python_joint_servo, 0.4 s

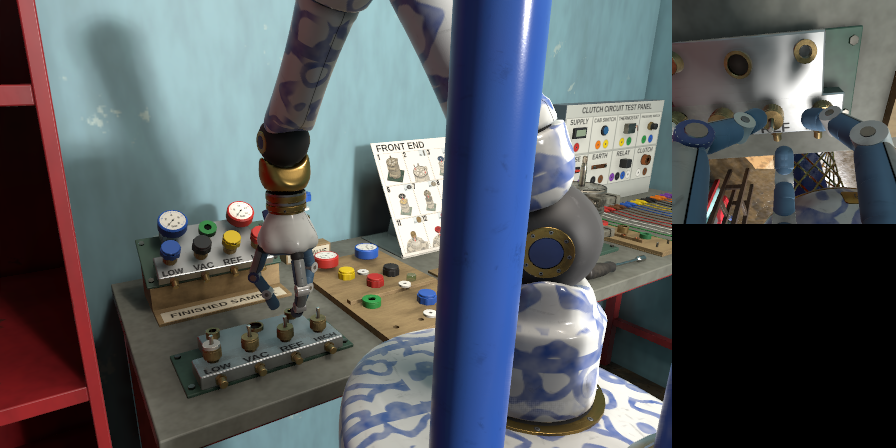R joints -57 22 -30 125 18 37 127, 375 182 74, 0 0 -100, -40 -92 0, 35, tips 0 -25 147, 22 13 147, -22 13 147. Torso joints 514. Base. Camera -306 328 407, 91 -30 -29, -31 -95 -1
arm.servo_j([-0.992, 0.377, -0.532, 2.182, 0.306, 0.652, 2.222])
arm.gripper.move(0.035)
arm.move_thumb(0.000, -0.025, 0.147)
arm.move_index(0.022, 0.013, 0.147)
arm.move_middle(-0.022, 0.013, 0.147)
torso.move(0.514)
base.move(0.000, 0.000, 0.000)

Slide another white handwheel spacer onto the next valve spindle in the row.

arm.servo_j([-0.754, 0.331, -0.574, 2.279, 0.300, 0.602, 1.934])
arm.gripper.move(0.036)
arm.move_thumb(0.000, -0.025, 0.146)
arm.move_index(0.023, 0.013, 0.147)
